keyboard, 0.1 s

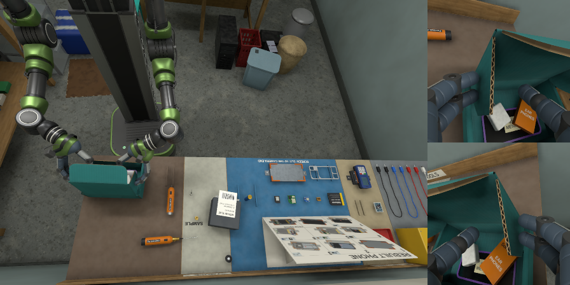R -387 803 203, 35 58 -73, -93 29 -21, 45, tips 0 -32 146, 12 30 146, -12 30 147. L -215 803 200, -38 59 -71, -92 -28 26, 45, tips 0 31 146, 12 -31 147, -12 -30 147. Base. Camera 958, 11 91 41, 99 -12 0

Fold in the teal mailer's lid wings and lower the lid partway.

R> x7 thumb 0 1 0 index 0 -2 0 L> x8 thumb 0 -2 0 index 0 2 0 middle 0 -1 0
